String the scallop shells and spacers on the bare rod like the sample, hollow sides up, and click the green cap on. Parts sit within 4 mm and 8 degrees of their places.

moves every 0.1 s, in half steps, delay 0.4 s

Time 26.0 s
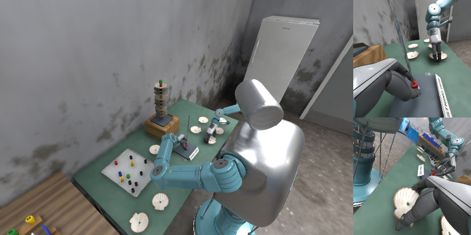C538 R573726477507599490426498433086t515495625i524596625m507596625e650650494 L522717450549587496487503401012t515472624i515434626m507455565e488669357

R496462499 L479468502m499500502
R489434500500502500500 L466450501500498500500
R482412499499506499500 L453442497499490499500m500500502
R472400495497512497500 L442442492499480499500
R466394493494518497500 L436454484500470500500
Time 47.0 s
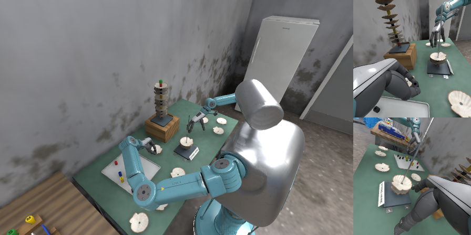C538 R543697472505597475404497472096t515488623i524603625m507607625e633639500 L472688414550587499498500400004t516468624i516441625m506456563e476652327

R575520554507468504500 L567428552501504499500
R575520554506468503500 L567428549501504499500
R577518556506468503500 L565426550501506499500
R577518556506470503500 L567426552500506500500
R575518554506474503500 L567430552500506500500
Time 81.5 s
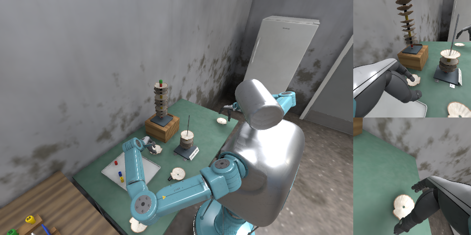C538 R610708532488599495454499589096t515488623i524605625m507606626e683629477 L470682407548586514528500404017t515476624i515430626m506457574e478645310

R501502501 L445554427500482500500
L445554430500484500500
L450552434500488500500e505502491
L460548446500492500500
L468538459
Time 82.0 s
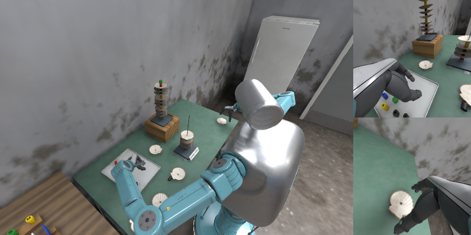C538 R613712534489599495454499589096t515488623i524605625m507606626e682630478 L455696388545587522545500410017t515475625i515430626m506457574e484644298

L479528475
L488520486
hold
hold
L500500500
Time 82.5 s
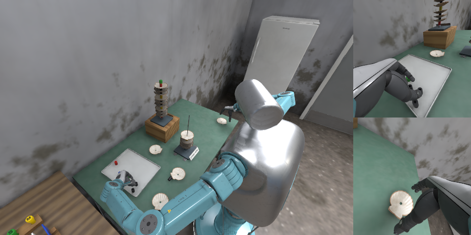C538 R613712535489599495454499589096t515488623i524605625m507606626e682630478 L443709373543586527553500415017t515475625i515430626m506457574e486646296

hold
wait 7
L499504507
L498512514
L501524523
L507536528
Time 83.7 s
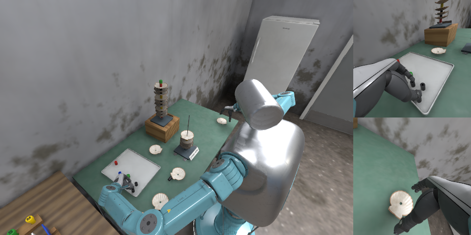C538 R613712535489599495454499589096t515488623i524605625m507606626e682630478 L441711371543586527553500415017t515475625i515430626m506457574e485648297

L512540525
L515538519
L513532512
L512524508t500496500i500502500
L509516505t500494500i500505500
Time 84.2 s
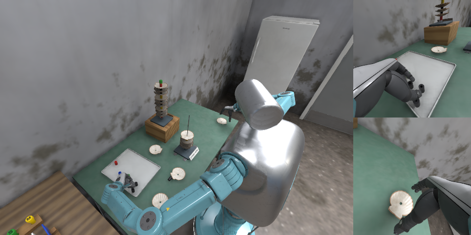C538 R613712535489599495454499589096t515488623i524605625m507606626e682630478 L441716375543586527553500415017t515475625i515430626m506457574e485651300

L506510503t500494500
Lt500494500i500505500
Lt500495500i500505500
L500500500t500495500i500505500
Lt500498500i500502500
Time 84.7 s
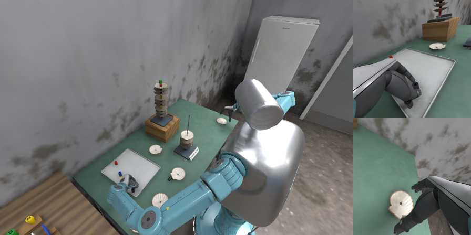C538 R613712535489599495454499589096t515488623i524605625m507606626e682630478 L445724378543586527553500415011t515471625i515433626m506457574e485655302

Lt501494498i501506498m500500499
Lt501489496i502511496m500500497
Lt501486495i502514495
Lm500500497
Li502513496m500500497
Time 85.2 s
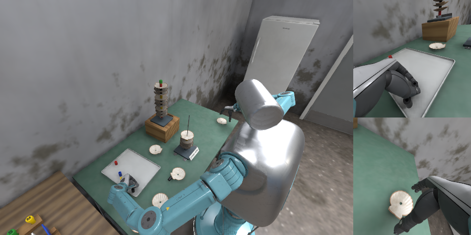C538 R613712535489599495454499589096t515488623i524605625m507606626e682630478 L445724379543586527553500415005t515467625i515437626m506457574e485655302

Lt502487496m500500497
Lm500500497
hold
Lm500500497
L499500499
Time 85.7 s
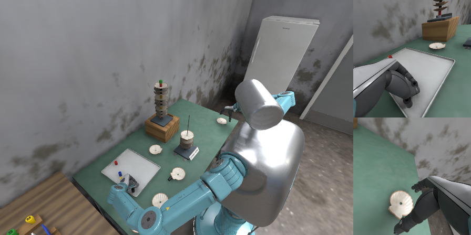C538 R613712535489599495454499589096t515488623i524605625m507606626e682630478 L445724378543586527553500415003t515465624i515439625m506456570e485655302

hold
Lm500500497
hold
hold
Lm500499499
hold
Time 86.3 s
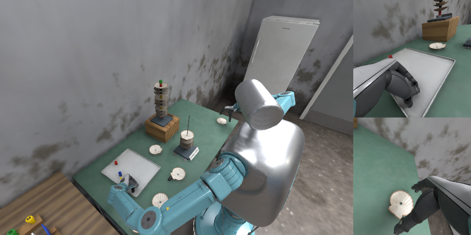C538 R613712535489599495454499589096t515488623i524605625m507606626e682630478 L445724378543586527553500415003t515465624i516439625m507456566e485655302

hold
L501488501
L506474503
L515452514
L526436525500502500500
L539422537500506500500
L550420547500510500500
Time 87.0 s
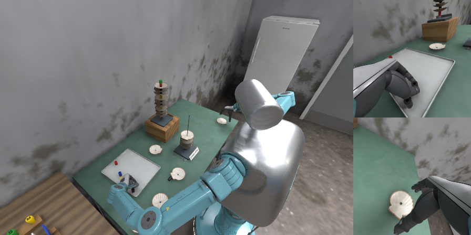C538 R613712535489599495454499589096t515488623i524605625m507606626e682630478 L445722378543586527553500415003t515465624i516439625m507455563e485655302

L557422553500514500500
L561426558500518500500e488478510
L561428560500520500500
L561430560501522499500
L563432562501522499500
